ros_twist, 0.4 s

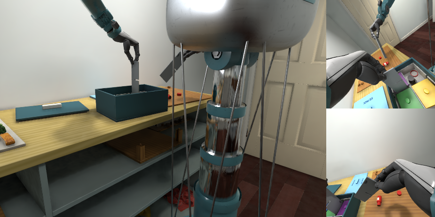R 428 -186 1041, 21 79 -57, 97 -26 0, 0, tips 15 41 124, 24 51 126, 6 53 125. L 450 101 1018, -14 -12 -98, -16 98 -10, 0, tips 15 -40 124, 24 -51 125, 6 -53 125. Base. Camera -415 565 1068, 78 -57 -27, -59 -81 2

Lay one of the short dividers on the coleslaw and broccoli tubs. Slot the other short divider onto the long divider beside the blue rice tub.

right_twist: {linear: {x: 0.000, y: 0.000, z: 0.000}, angular: {x: 0.00, y: 0.00, z: 0.00}}
right_gripper: {position: 0.000}
right_thumb: {thumb_x: 0.000, thumb_y: 0.000, thumb_z: 0.000}
right_index: {index_x: 0.000, index_y: 0.000, index_z: 0.000}
right_middle: {middle_x: 0.000, middle_y: 0.000, middle_z: 0.000}
left_twist: {linear: {x: 0.001, y: -0.010, z: -0.082}, angular: {x: 0.05, y: 0.00, z: 0.00}}
left_gripper: {position: 0.000}
left_thumb: {thumb_x: 0.002, thumb_y: 0.002, thumb_z: 0.000}
left_index: {index_x: 0.000, index_y: 0.000, index_z: 0.000}
left_middle: {middle_x: 0.000, middle_y: 0.000, middle_z: 0.000}
cmd_vel: {linear: {x: 0.000, y: 0.000}, angular: {z: 0.000}}
